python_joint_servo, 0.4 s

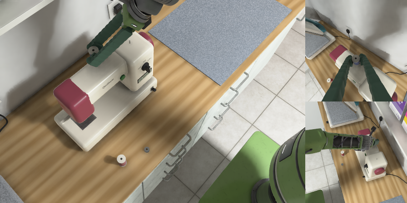R joints -10 42 87 52 29 101, 829 258 334, 43 46 -78, 73 -68 0, 29. Torso joints 179. Camera 347 529 1055, 29 -34 -90, -73 -68 1
arm.servo_j([-0.177, 0.725, 1.516, 0.907, 0.501, 1.770])
arm.gripper.move(0.029)
torso.move(0.179)

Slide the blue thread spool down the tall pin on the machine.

arm.servo_j([-0.177, 0.745, 1.527, 0.956, 0.481, 1.716])
arm.gripper.move(0.001)
